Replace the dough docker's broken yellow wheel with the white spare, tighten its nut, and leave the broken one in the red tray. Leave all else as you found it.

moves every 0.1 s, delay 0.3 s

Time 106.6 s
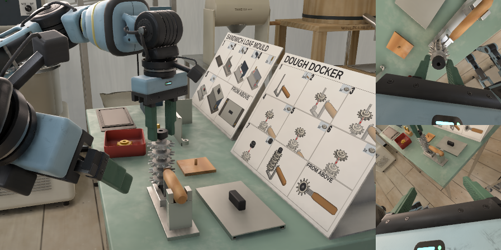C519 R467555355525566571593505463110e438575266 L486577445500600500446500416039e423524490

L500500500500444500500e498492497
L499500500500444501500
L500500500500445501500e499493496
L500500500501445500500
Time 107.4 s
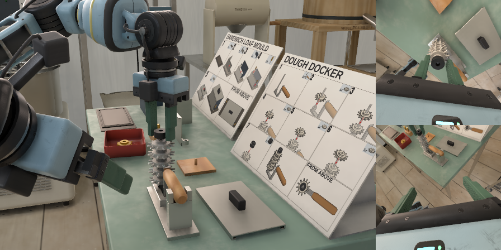C519 R468555355525566571593505463110e438575266 L486577445500600500584500445039e421518488

L500500500500444500500
L500500500500449500500
L500500500500468500500
L500500500500488500500
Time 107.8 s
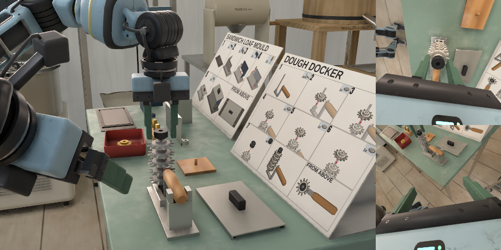C519 R467555355525566571593505463110e438575266 L486577445500600500597500525039e421513485

hold
hold
L500500500500501500461
hold
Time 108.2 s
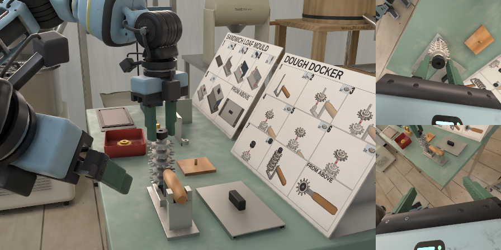C519 R467555355525566571593505463110e438575266 L486577445500600500573500568039e420510483

hold
hold
L500500500500503500500
L500500500500523500500e502508505
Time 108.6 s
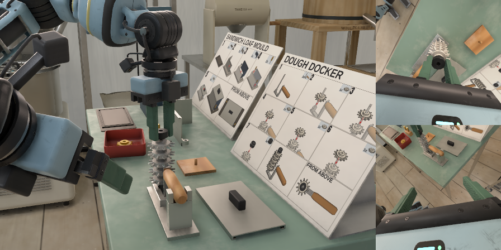C519 R467555355525566571593505463110e438575266 L486577445500600500574500568028e420510483

L500500500500544500500
L500500500500554500500
L500500500500556499500e503512507
L500500500500556499500
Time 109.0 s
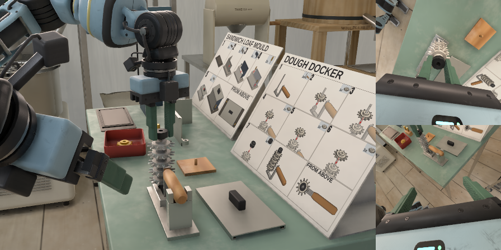C519 R467555355525566571593505463110e438575266 L486577445500600500587500549028e420511484

L500500500500556500500
L500500500500556500500e503510505
L500500500499556500500
L500500500499556500500
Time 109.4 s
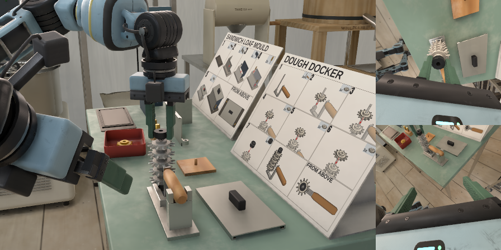C519 R467555355525566571593505463110e438575266 L486577445500600500595500469028e421516487

L500500500499555499500e502510505
L500500500499556499500
L500500500499556500500
L500500500499556500500e503509503
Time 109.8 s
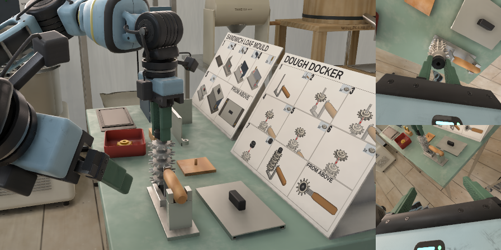C519 R467555355525566571593505463110e438575266 L486577445500600501540501408028e422520489

L500500500499556500500
L500500500499556500500
L500500499499556500500e502509503
L500500499499556500500
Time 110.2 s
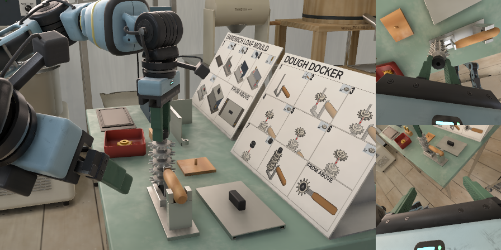C519 R468555355525566571593505463110e438575266 L486577445500600501459501409028e423523490

L500500500499556500500
L500500500500556500500e501506502
L500500500500556500500
L500500500499556500500e502508502
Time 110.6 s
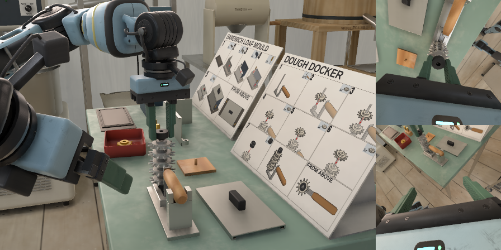C519 R468555355525566571593505463110e438575266 L486577445500600500402500479028e424527491

L500500500500555500500
L500500500500555500500
L499500500500556500500e502506501
L499500500500556500500
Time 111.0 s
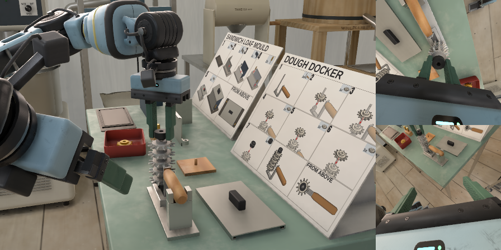C519 R468555355525566571593505463110e438575266 L486577445500600500419500558028e425530492

L500500500500555500500e502507501
L500500500500547500500
L500500500500537500500
L500500500500525500500
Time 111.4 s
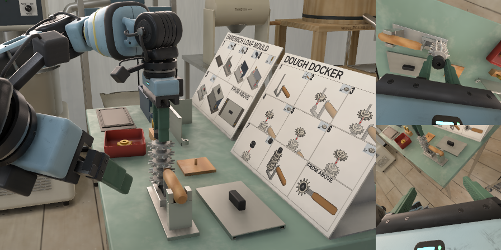C519 R468555355525566571593505463110e438575266 L486577445500600500478500598028e425532493

L500500500500515500515
L500500500500506500511
L500500500500502500500
hold
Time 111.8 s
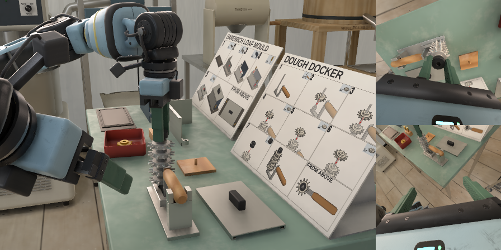C519 R467555355525566571593505463110e438575266 L486577445500600500528500596034e426533493

L500500500500496500500
L500500500500477500500e500500500
L500500500500456500500
L500500500500446500500e500497499
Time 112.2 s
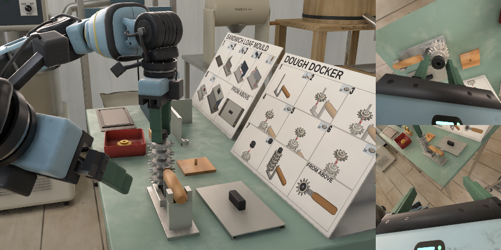C519 R467555355525566571593505463110e438575266 L486577445500600500528500596039e426533493

L500499500500444500500
L500500500500444501500
L500500500500445500500e499495499
L500500500500445500500
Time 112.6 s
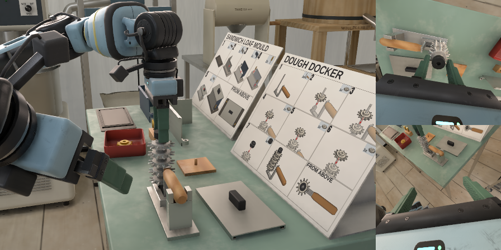C519 R467555355525566571593505463110e438575266 L486577445500600500467500594039e425532493

L500500500500445500500e499496499
L500500500500444500500
L500500500500444500500
L500500500500444500500e499496499
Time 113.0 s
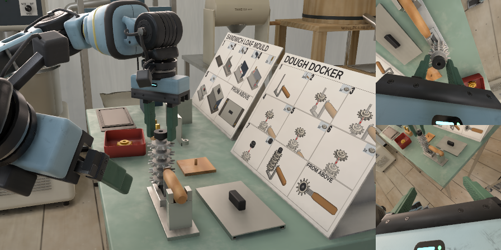C519 R467555355525566571593505463110e438575266 L486577445500600500408500539039e425530492

L500500500500445501500
L500500500500445501500
L500500500500445500500e498493498
L500500500500445500500
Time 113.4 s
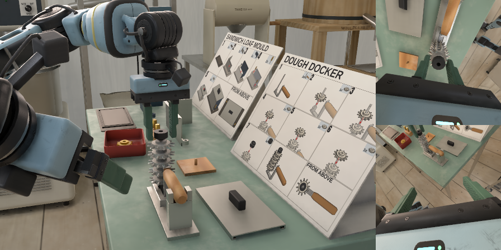C519 R467555355525566571593505463110e438575266 L486578445500600500414500449039e424527491

L500500500500444500500
L500500500501444500500e499493497
L500500500501445501500
L500500500500445500500
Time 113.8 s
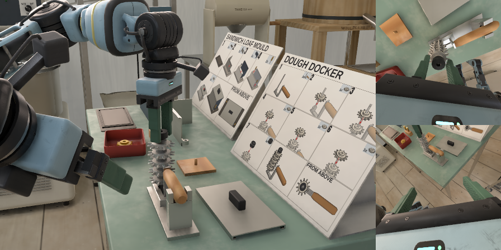C519 R467555355525566571593505463110e438575266 L486577445500600500469500405039e423524491

L500500500500444500500e498492497
L499500500500445500500
L500500500500445500500e498492496
L500500500500444501500
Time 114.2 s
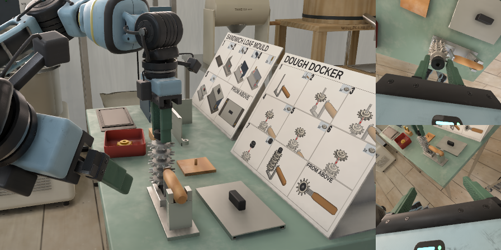C519 R468555355525566571593505463110e438575266 L486577445500600500550500413039e422520489

L500500500500444501500e499492495
L500499500501445500500
L500500500501445500500
L500500499500445500500e498490494
